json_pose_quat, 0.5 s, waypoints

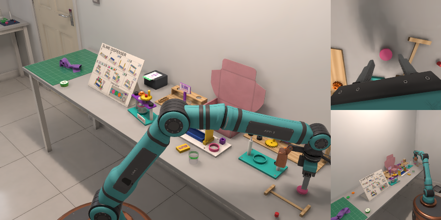R 631 -643 863, 0 0 -100, -92 -39 0, 66. Base. Camera -519 -999 1838, 60 62 -51, 72 -69 0
{"arm": {"position": [0.631, -0.643, 0.863], "rotation": [0.001, -0.832, 0.554, 0.000], "gripper": 0.066}, "base": [0.000, 0.000, 0.000]}

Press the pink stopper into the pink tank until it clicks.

{"arm": {"position": [0.632, -0.642, 0.855], "rotation": [0.001, -0.832, 0.555, 0.000]}}
